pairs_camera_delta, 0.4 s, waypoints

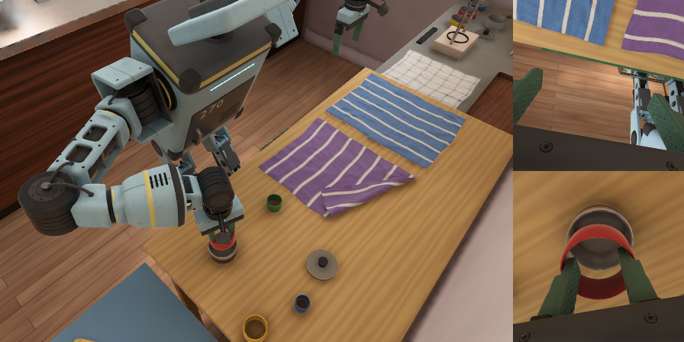R -91 167 892, -1 63 78, -89 35 -30, 41. L 293 -415 1108, -1 63 78, -68 57 -47, 110. Base. Camera 1745, 1 -63 -78

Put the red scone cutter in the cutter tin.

R: position x=+0 y=+2 z=+1 rotation rx=+0.0 ry=-0.1 rz=+0.1 grip=+4 | L: position x=+0 y=+0 z=+0 | base forward=+0 left=+0 turn_left=+0.0
